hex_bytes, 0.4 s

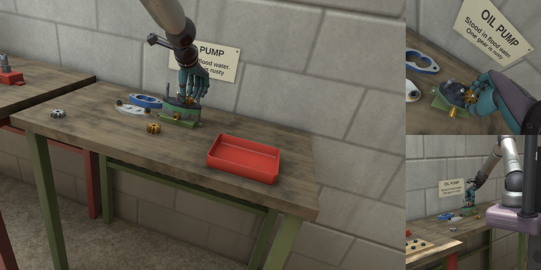R -9 298 797, 0 100 0, 42 0 91, 30, tips 15 23 125, 21 68 126, 4 68 126, -12 67 122, -28 68 109. Base. Camera 389, 7 47 88, 99 -14 0

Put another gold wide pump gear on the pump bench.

800800800800800800E148148D37BD80079D7D88007D97E78007E38028067ED800800800800
